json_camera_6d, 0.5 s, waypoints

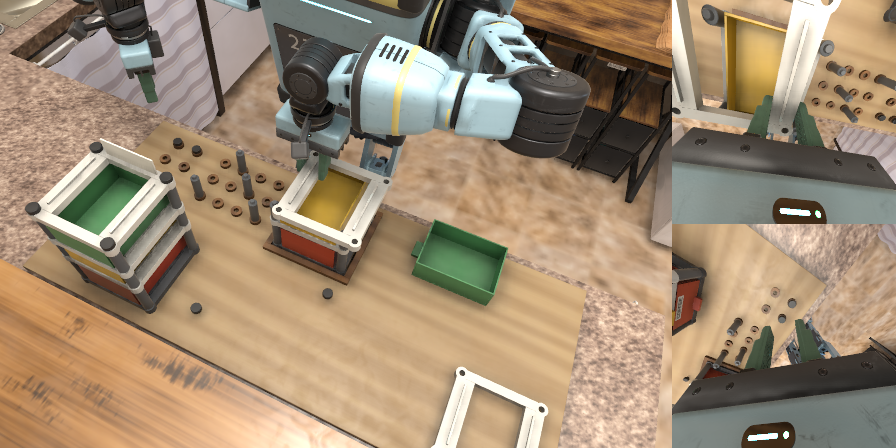R -363 -262 934, -5 56 83, -34 -79 51, 31. L -42 -99 848, -5 56 83, -91 -37 20, 31. Base. Camera 845, 5 -55 -83
{"right": {"position": [-0.363, -0.262, 0.934], "rotation": [-0.940, 0.253, -0.227, -0.336, -0.792, 0.510], "gripper": 0.031}, "left": {"position": [-0.042, -0.099, 0.848], "rotation": [-0.418, 0.739, -0.528, -0.907, -0.372, 0.197], "gripper": 0.031}, "base": [0.000, 0.000, 0.000]}

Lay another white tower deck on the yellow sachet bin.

{"right": {"position": [-0.363, -0.262, 0.934], "rotation": [-0.940, 0.253, -0.227, -0.336, -0.791, 0.511], "gripper": 0.031}, "left": {"position": [-0.055, -0.128, 0.876], "rotation": [-0.419, 0.740, -0.526, -0.906, -0.373, 0.198], "gripper": 0.000}, "base": [0.000, 0.000, 0.000]}
